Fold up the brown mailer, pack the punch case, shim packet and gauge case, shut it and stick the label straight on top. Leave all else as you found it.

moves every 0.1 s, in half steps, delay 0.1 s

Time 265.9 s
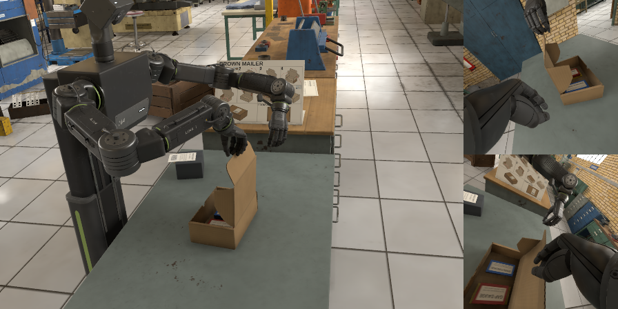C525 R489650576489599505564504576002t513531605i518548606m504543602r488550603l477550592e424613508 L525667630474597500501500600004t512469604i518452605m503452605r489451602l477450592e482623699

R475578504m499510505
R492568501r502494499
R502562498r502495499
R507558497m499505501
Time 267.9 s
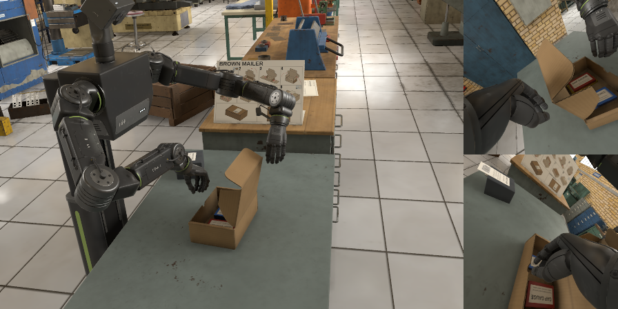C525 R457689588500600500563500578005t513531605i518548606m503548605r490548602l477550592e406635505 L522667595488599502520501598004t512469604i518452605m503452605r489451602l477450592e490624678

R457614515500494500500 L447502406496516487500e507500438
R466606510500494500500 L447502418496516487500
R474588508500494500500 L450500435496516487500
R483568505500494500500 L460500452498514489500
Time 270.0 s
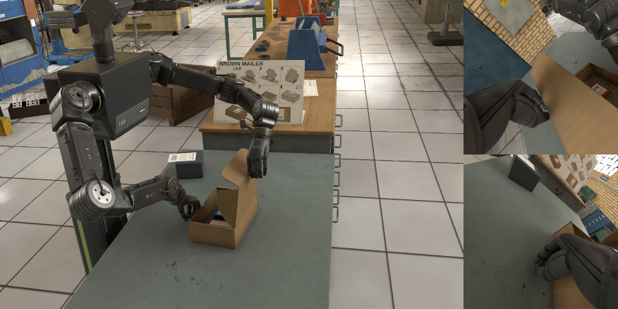C525 R449716590500600500558500581005t513531605i518548606m503548605r490548602l477550592e399647511 L508668575500600500535500594004t512469604i518452605m503452605r489451602l477450592e491625664

L444494521
L439500522
L431508525
L422518527
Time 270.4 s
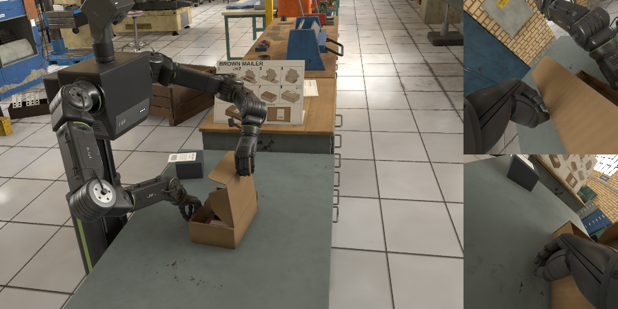C525 R450716590500600500558500582005t513531605i518548606m503548605r490548602l477550592e400647511 L498667578501600500535500594004t512469604i518452605m503452605r489451602l477450592e490626670

L420526529e490514537
L420538529e488516534
R496496501 L428544528
R477476502 L456538529
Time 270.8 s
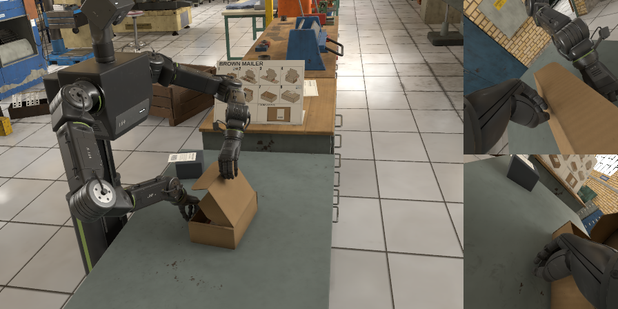C525 R450716590500600500558500582005t513531605i518548606m503548605r490548602l477550592e400647511 L484673583501600500535500594004t512469604i518453605m503452605r489451602l477450592e488629677

R461450503 L489528531i500499500
R462424495 L509522530
R476414486e492456466 L515520529
R500440476 L508518522
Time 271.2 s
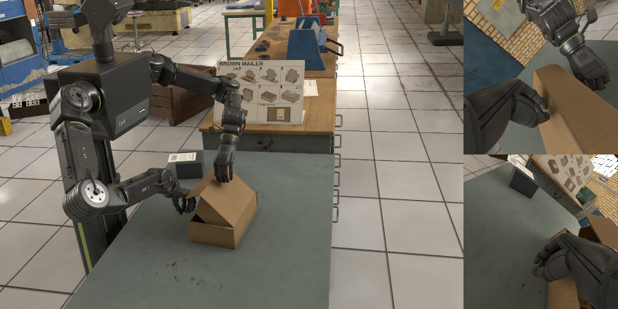C525 R444706590500600500558500581005t513531605i518548606m503548605r490548602l477550592e396645508 L482678588500600500535500594005t513469604i517451605m503452605r489451602l477450592e486631682

R519476473 L498518514i500501500
R530506479 L488518508
R534516481 L482522509i501501500
R530516489 L483522507
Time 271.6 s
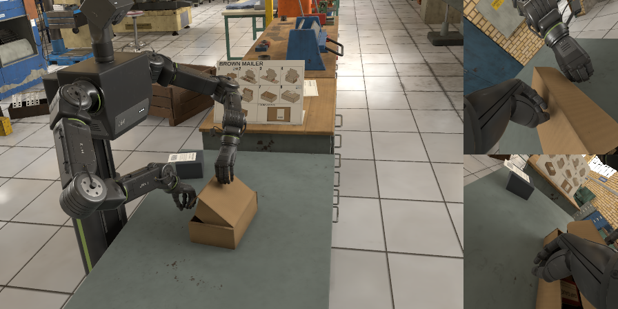C525 R448703585500600500558500582005t513531605i518548606m503548605r490548602l478549592e398639505 L482681590500600500535500594005t513469604i517451606m503452605r489451602l477450592e485632685

R522514492l499501499 L483522507
R513510496 L481524507i500502500
R504508499l498501500 L481526507
R500508500l496502501 L481530505
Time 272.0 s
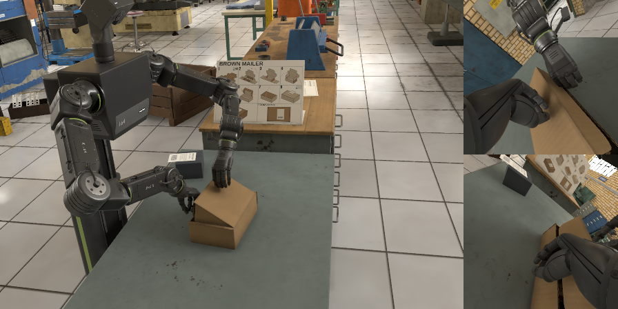C525 R451704584500600500558500582005t513531605i518548606m503548605r490548602l480548590e399639505 L479685591500600500535500594004t513469604i518452606m503452605r489451602l477450592e484633686

R498508502l495503501 L483530505
Rl494502501 L487522504i500500499
hold
Rl494503501 Li501499500
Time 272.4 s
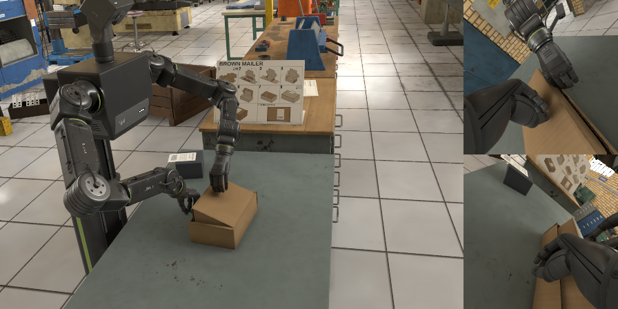C525 R451705584500600500558500582005t513531605i518548606m503548605r490548602l479549591e399640505 L477689592500600500535500594004t513469604i517454605m503452605r489451602l477450592e483635686

Rl494502500 Li501498501
R500500500
R498500500 L496502501i500497501
R486498500 L487516504i500497501
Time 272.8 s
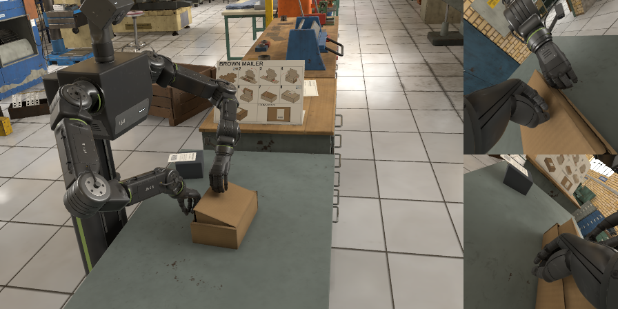C525 R451706584500600500558500582005t513531605i518548606m503548605r490548602l475550592e399640505 L477689592500600500535500594003t513469604i518454605m503452605r489451602l477450592e482636686

R472494497l497500500 L476530508
R456484474l498500500 L472536509i500496501
R444476448l502499500 L472534509
R454468415500498500500l503499500 L476532508
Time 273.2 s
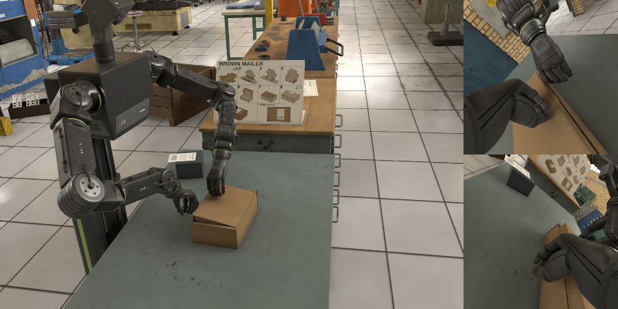C525 R446704582500600500558500582005t513531605i518548606m503548605r490548602l473551592e395639504 L474694593500600500535500594005t513469604i518452605m503452605r489451602l477450592e481638687

R471464398l503499500 L481530507
R492466403l502499500 L487524506
R506470418 L493518505500498500500
R512472431l501500500 L495512503i500500501
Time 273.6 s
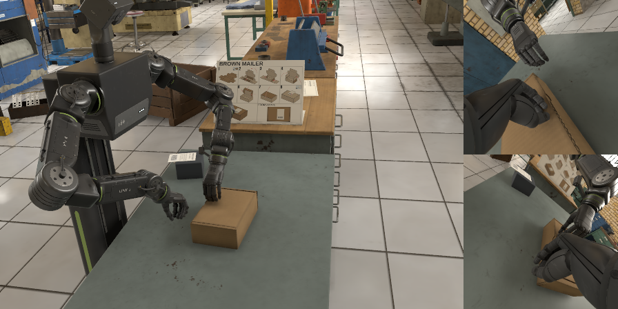C525 R441698565501600500557499582005t513531605i518548606m503548605r490548602l476550592e384626495 L470699594500600500535500594005t512469604i518451605m503452605r489451602l477450592e479640688

R513474439 L497506504
R509482459 L501486506i500501500
L506464513
L513432529
